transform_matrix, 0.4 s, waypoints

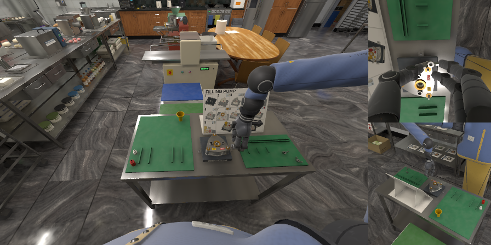R 524 -291 134, -3 -2 -100, -100 7 3, 25, tips 0 -25 176, 15 29 179, -15 15 176. Base. Camera 136 -10 718, 68 -2 -73, -3 -100 0
matrix: -0.070 -0.997 -0.032 0.524 -0.997 0.071 -0.020 -0.291 0.022 0.031 -0.999 0.134; gripper: 0.025; thumb: 0.000 -0.025 0.176; index: 0.015 0.029 0.179; middle: -0.015 0.015 0.176
base: 0.000 0.000 0.000

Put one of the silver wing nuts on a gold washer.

matrix: -0.004 -0.999 -0.032 0.531 -1.000 0.004 -0.017 -0.260 0.017 0.032 -0.999 0.127; gripper: 0.010; thumb: 0.000 -0.016 0.174; index: 0.015 0.015 0.174
